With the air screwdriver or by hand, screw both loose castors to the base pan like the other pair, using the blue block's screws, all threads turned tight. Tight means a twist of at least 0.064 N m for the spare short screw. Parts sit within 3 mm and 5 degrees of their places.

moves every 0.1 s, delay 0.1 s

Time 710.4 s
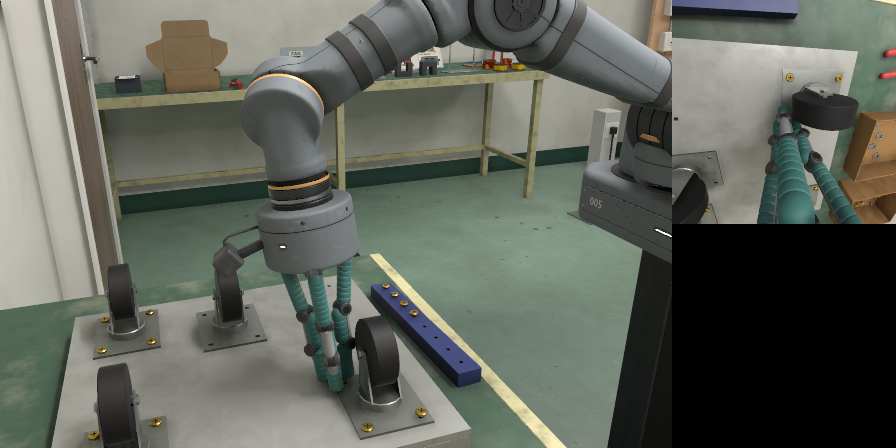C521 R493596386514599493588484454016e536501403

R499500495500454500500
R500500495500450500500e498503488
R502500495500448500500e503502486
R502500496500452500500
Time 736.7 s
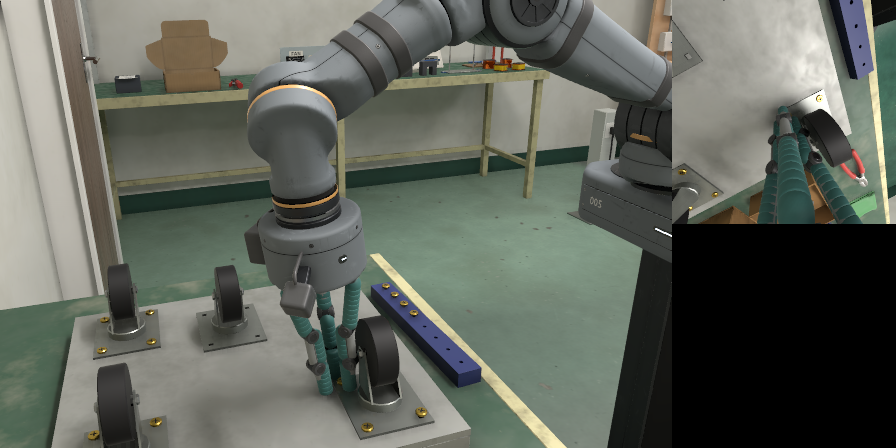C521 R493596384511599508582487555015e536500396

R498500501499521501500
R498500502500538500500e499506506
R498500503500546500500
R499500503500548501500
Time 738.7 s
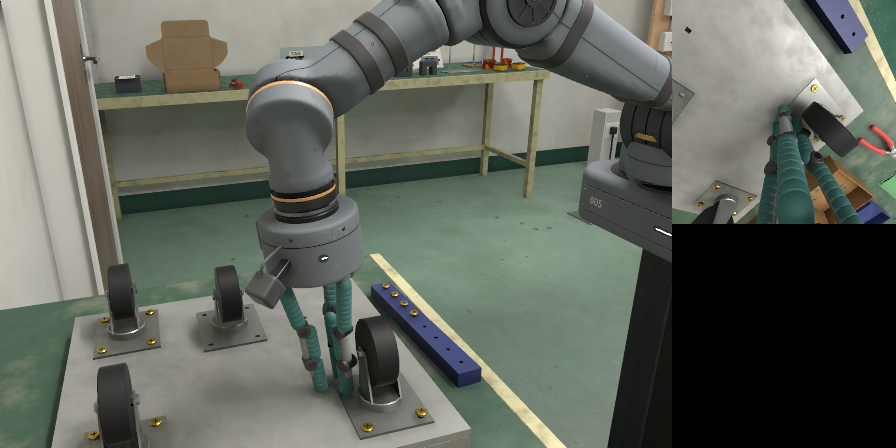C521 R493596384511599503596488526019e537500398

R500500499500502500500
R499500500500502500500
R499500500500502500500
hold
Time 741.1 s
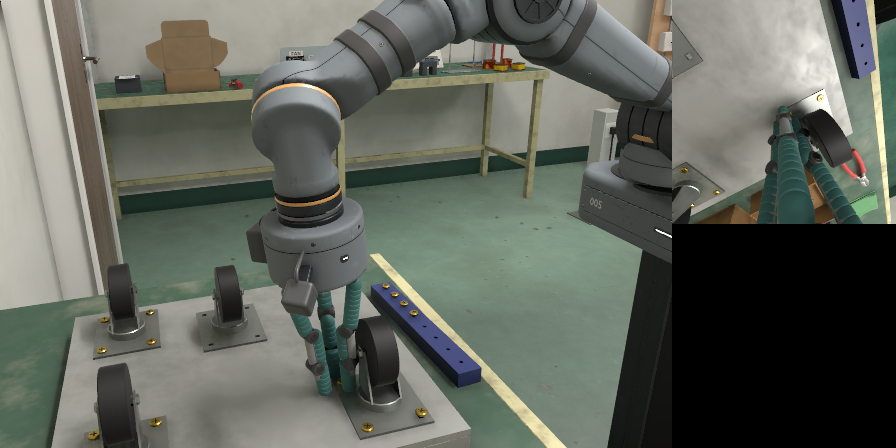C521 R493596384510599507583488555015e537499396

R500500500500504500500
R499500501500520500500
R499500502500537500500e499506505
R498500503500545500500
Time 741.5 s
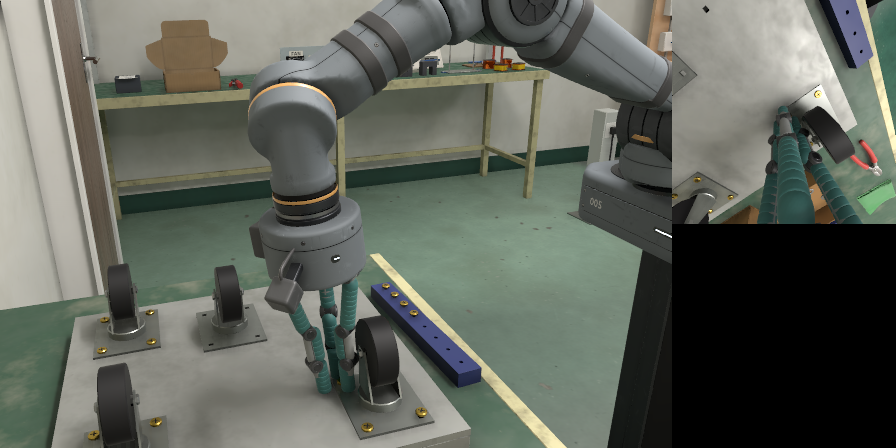C521 R493596384511599505589488543015e537499397

R498500503500547501500
R498500503501546501500
R499500503501543501500
R499500503501528500500
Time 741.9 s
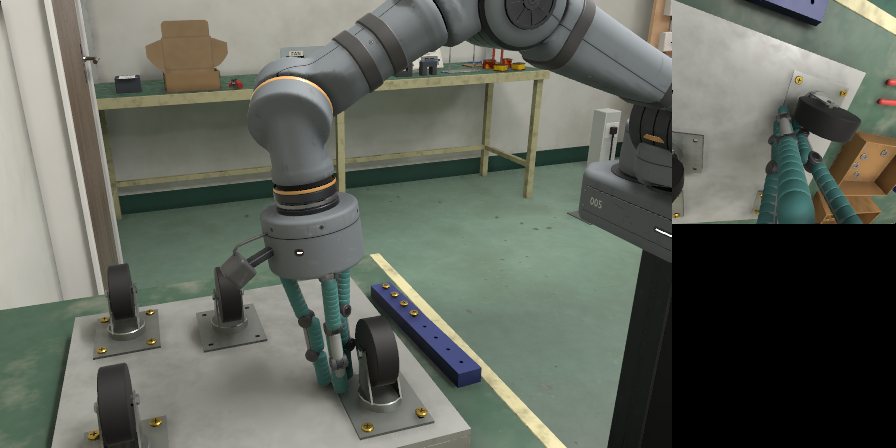C521 R493596385511599496595488470015e538500400

R499500501501511500510
R499500501500502499505
hold
R500501500500500500500
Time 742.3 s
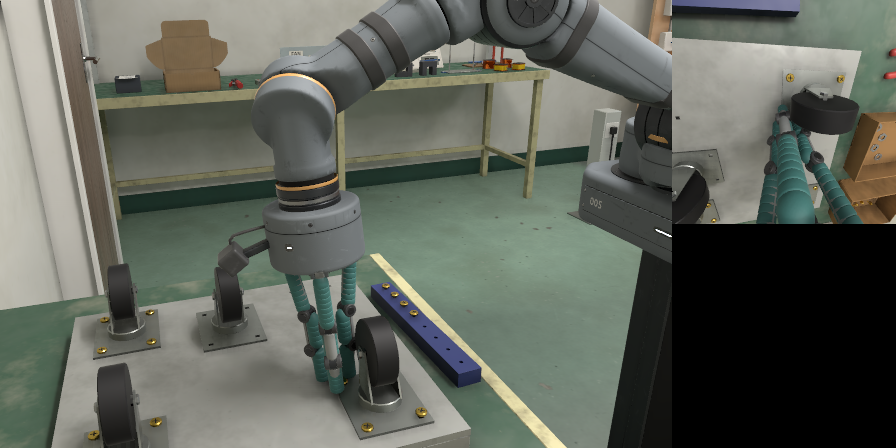C521 R493596386510599494588488454019e539500402

hold
hold
hold
R499500499500481500500
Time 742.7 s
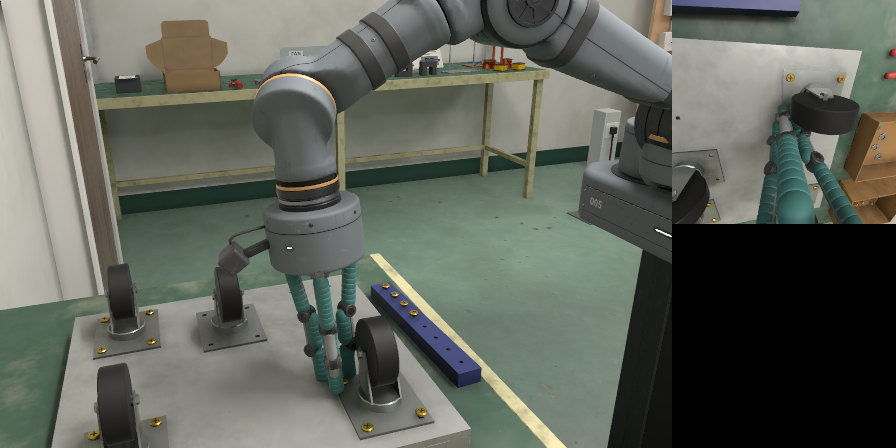C521 R493596386510599494588488454020e539500401

R499500497500462500500
R499500496500455500500
R500500497500458500500
R500500498500475500500
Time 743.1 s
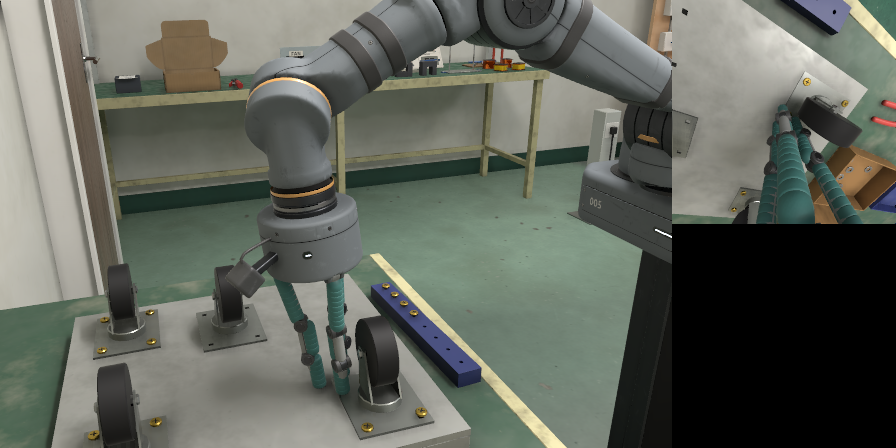C521 R493596385511599501599489506020e537500399

R500501499500493500480
hold
hold
R500500500499502500500
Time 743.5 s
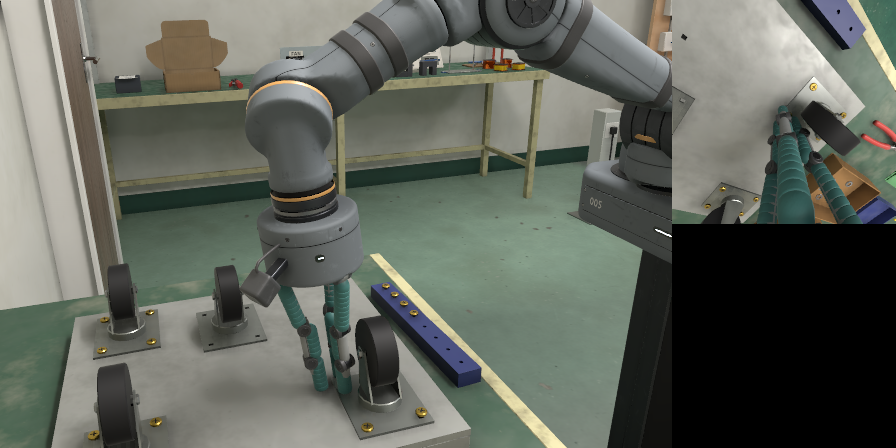C521 R493596385511599503597488519016e537500398

hold
R500500500500502500500
R500500500500505500500
R500500501500519500500e503504502
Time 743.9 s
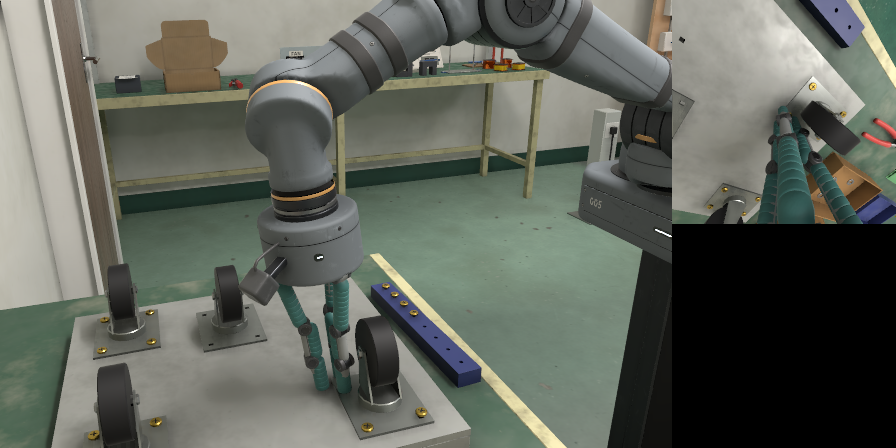C521 R493596385511599502598489516014e537500399

R500500502500534500500
R500500503501541500500
R501500503501539500500
R501500502500524500500
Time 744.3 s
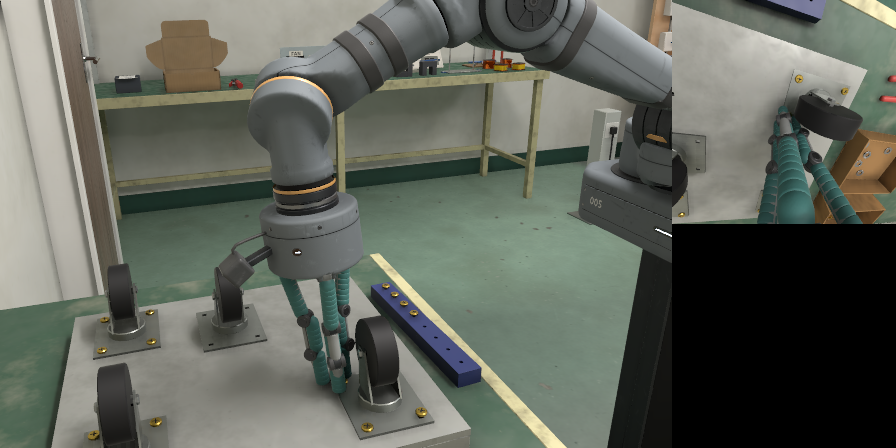C521 R493596386511599496594488468014e538501400

R500500500500506500510
R499500499501485500505
R498500498501467500500
R499500497500456499500
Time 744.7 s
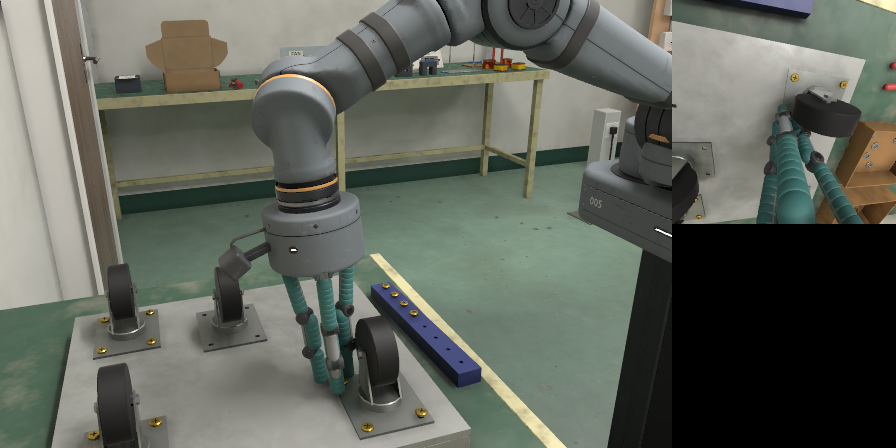C521 R493596386510599497595489471020e539500401

R500500496500451499500
R502500496500449500500
R503500496499453500500
R502500497499471500500
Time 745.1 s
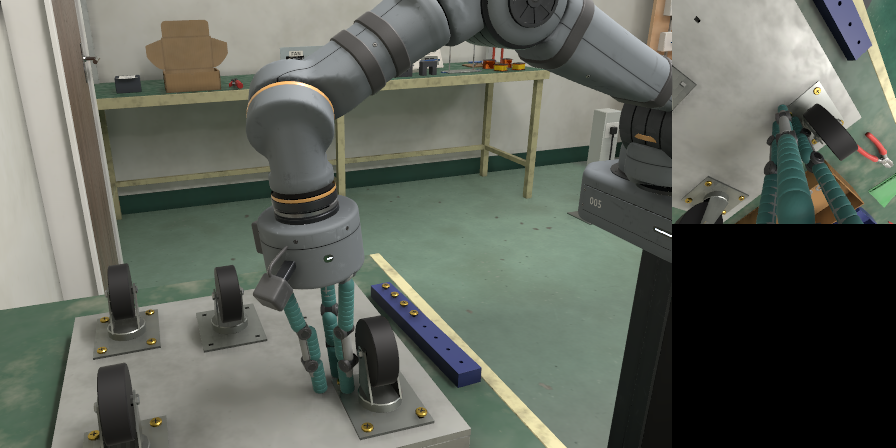C521 R493596384510599505590488542020e537500397

R499500500500491500480
hold
R500501500500502500500
hold
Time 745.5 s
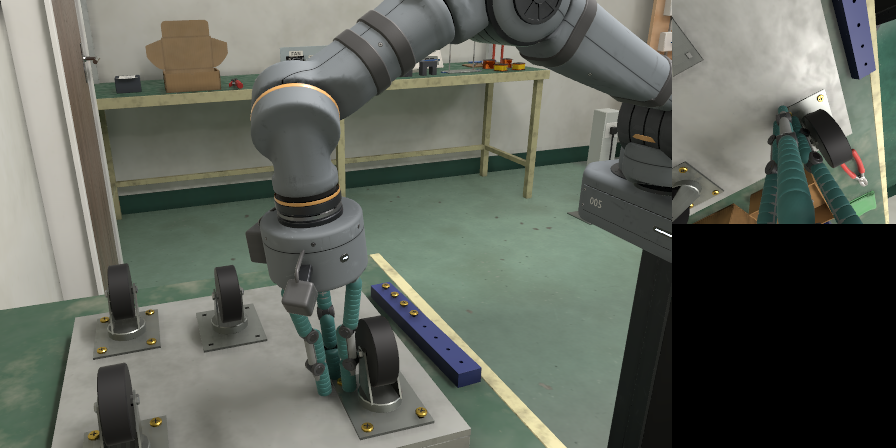C521 R493596384510599506582488556016e537499396

R500500500500502500500
hold
R500500500500505500500
R499500501500521500500
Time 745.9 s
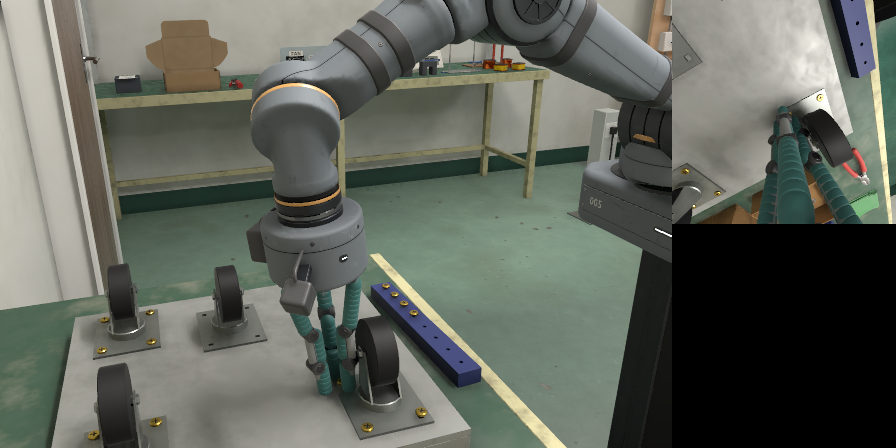C521 R493596384510599506584488554014e537499396

R499500502500537500500
R499500503500544500500e502505507
R500500503500546500500
R500500503501546500500
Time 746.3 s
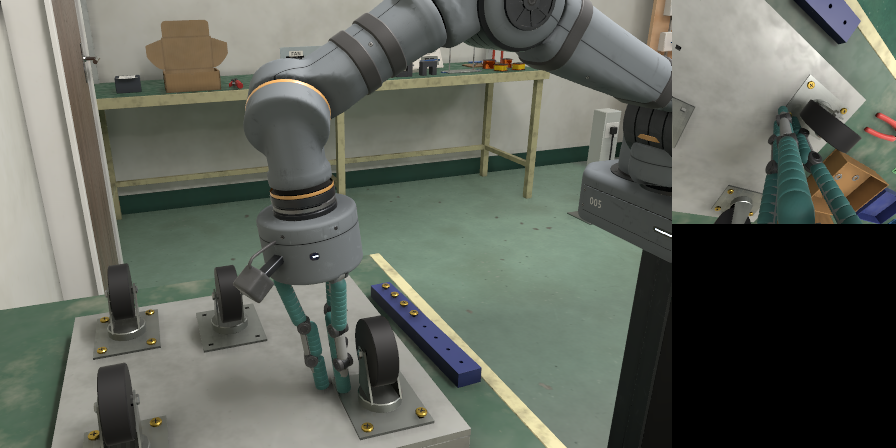C521 R493596385512599500599488502014e537500399

R501500503501542500500
R501500502501526500500
R500500501501509500510
R500500500500502500505
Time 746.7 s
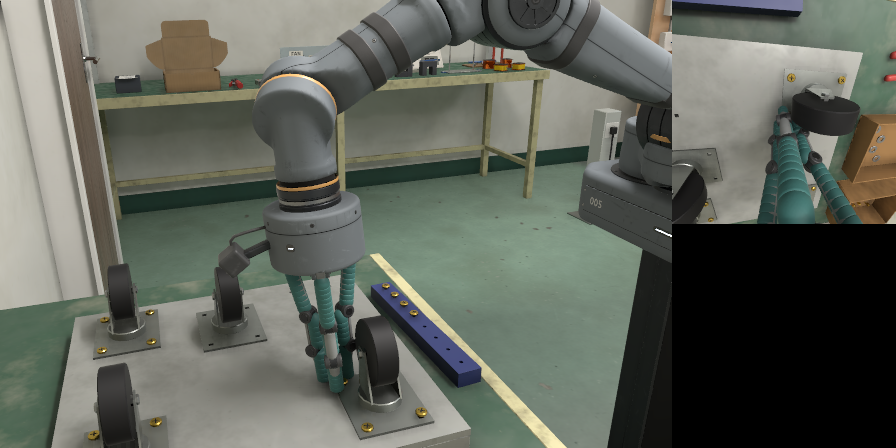C521 R493596386510599495589489455014e539500401

hold
hold
hold
hold
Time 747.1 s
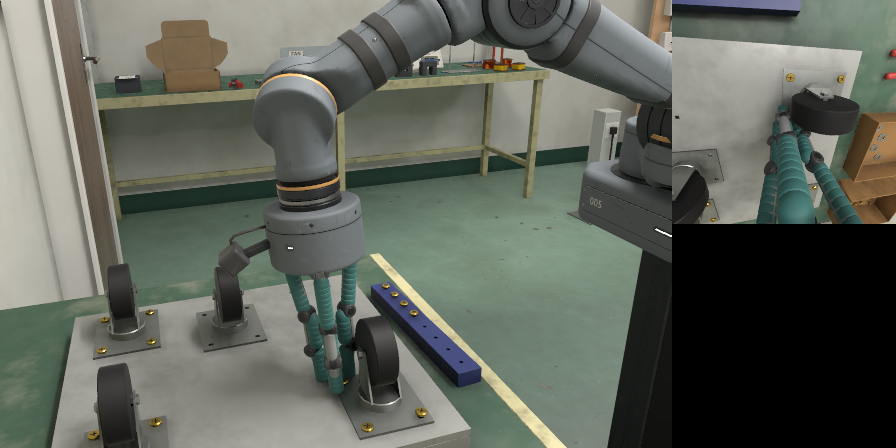C521 R493596386510599494588489455020e539500401

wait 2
R499500499500480500500
R498500497500460500500
R499500496501453500500
R500500496500453500500
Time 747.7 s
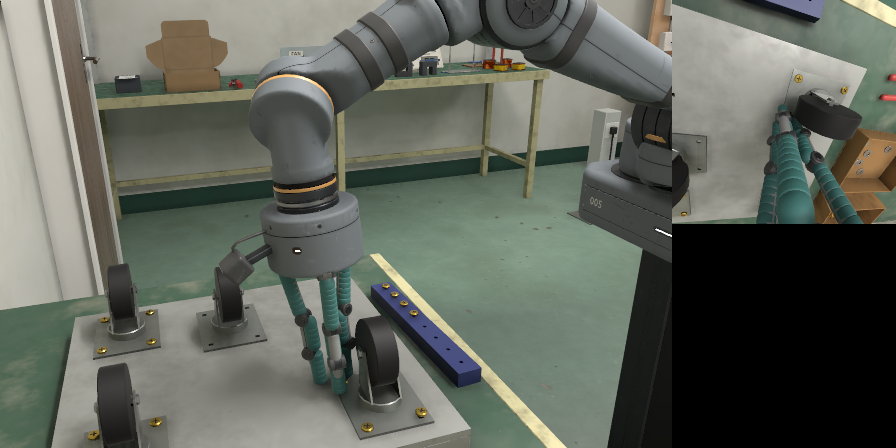C521 R493596386511599496596489474020e538500400

R502500496500453500500
R502500498500456500500
R501500498500473500500
R500500499500491500480
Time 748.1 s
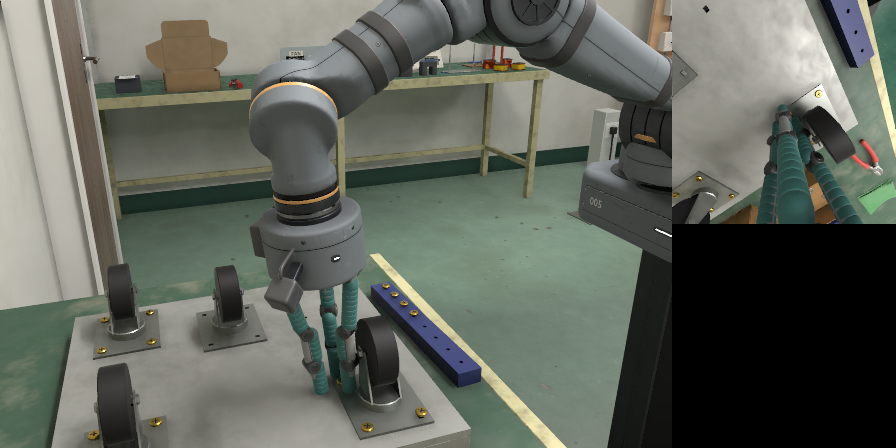C521 R493596384510599505590489543020e537499397

R500500500500500500500
R500501500500502500500
R500500500500502500500
R500500500499502500500
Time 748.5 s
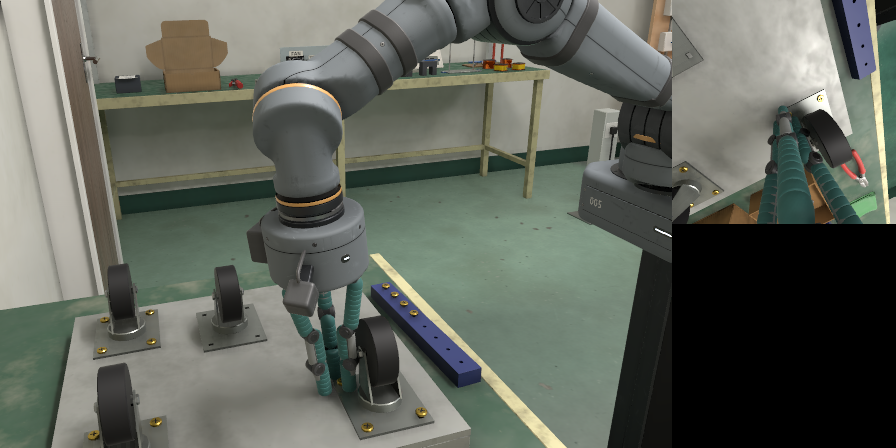C521 R493596384509599507582489556015e537499396

R500500500499502500500
R500500500500505500500
R499500501500521500500
R499500502500537500500
